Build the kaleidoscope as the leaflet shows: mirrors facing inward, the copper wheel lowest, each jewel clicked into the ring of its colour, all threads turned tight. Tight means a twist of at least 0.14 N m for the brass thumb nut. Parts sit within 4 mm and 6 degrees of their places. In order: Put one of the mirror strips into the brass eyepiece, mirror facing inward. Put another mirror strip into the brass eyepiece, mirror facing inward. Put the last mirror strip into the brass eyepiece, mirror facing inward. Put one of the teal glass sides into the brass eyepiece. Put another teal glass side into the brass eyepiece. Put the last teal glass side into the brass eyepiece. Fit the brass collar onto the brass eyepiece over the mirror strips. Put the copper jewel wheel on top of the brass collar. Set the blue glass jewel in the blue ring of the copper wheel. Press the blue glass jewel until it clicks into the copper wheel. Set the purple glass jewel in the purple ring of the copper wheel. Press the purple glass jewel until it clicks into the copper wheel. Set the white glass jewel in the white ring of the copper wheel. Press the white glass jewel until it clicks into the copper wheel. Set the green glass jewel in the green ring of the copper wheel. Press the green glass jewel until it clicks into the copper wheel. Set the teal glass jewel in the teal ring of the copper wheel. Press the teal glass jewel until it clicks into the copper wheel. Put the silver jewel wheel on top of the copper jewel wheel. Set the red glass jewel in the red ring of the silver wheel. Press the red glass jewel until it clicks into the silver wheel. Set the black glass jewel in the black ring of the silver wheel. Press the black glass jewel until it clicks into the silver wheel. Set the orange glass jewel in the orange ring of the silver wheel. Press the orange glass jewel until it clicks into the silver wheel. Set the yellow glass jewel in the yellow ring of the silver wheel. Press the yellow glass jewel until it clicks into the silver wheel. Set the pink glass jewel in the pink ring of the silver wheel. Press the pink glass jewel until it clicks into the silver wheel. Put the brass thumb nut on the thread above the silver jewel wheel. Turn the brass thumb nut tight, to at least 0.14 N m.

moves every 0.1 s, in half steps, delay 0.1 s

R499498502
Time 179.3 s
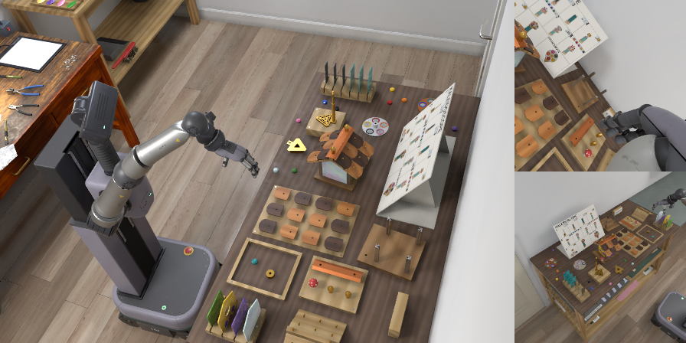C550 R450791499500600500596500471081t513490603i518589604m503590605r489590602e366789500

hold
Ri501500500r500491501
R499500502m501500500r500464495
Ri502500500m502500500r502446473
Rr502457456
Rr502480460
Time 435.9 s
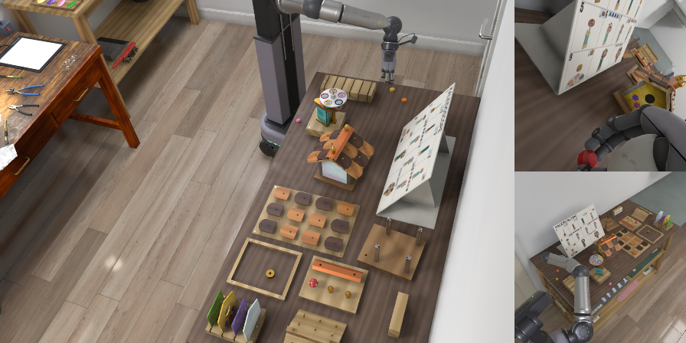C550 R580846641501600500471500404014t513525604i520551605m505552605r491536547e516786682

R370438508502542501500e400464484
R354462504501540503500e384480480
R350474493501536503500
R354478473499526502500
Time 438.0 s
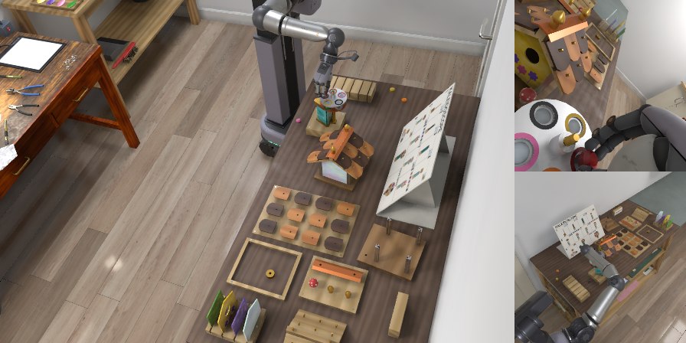C550 R518835617500600500440500420014t512525604i520551605m505552605r491536547e468789677

R501500503
hold
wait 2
R499500502t501506499i500498500
Rt500502500i500499500m500498500
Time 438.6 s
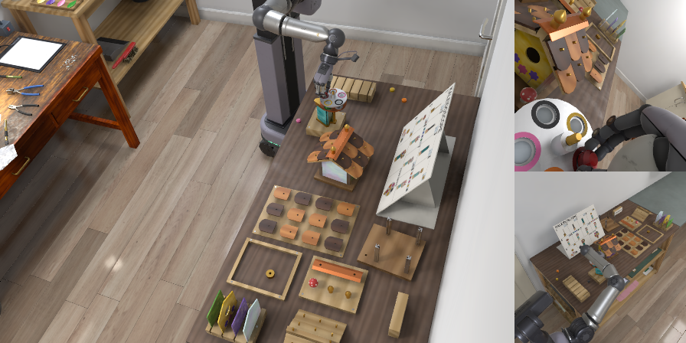C550 R518835617500600500440500420014t512525604i520551605m505552605r491536547e468789677

Rt500499500i500501500m500501500
R501496503t500498500i500502500m500502500
R501486503t500497500i500504500m500504500
R500478500t500496500i500505500m500505500
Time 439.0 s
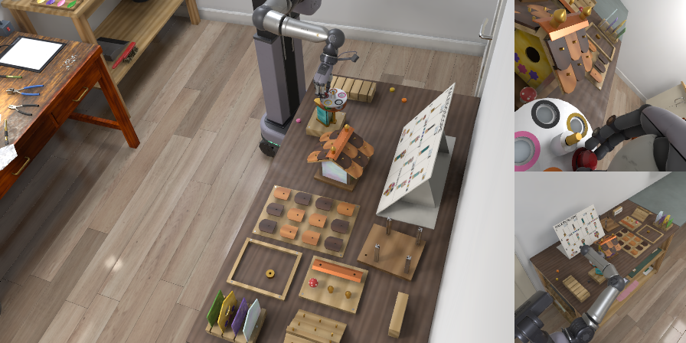C550 R518835617500600500440500420019t512522604i520553605m505554606r491536547e468789677

R492476492t500497500i500505500m500506500r500499502
R487482485i500504500r500499504
R482492481r501498505
R483498484r501499505
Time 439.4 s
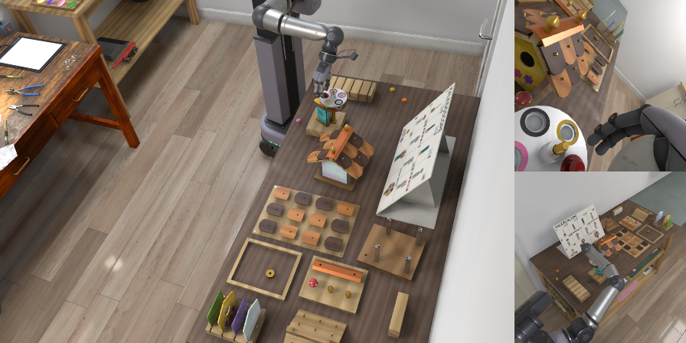C550 R517832615500600500440500420027t512520604i520558605m505559606r491535550e468788677

R489500491i500501500r500500504
R495500496r500500503
hold
Rr500500501
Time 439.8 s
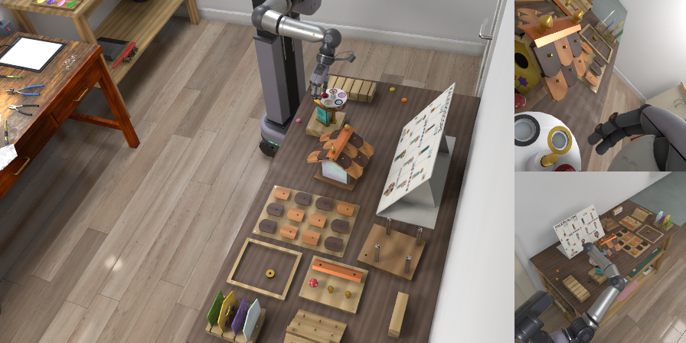C550 R515833613500600500440500420028t512519604i520559605m505560606r492534555e467788677

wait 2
R501502503
R501506503
R499512502
R499518502e495516496
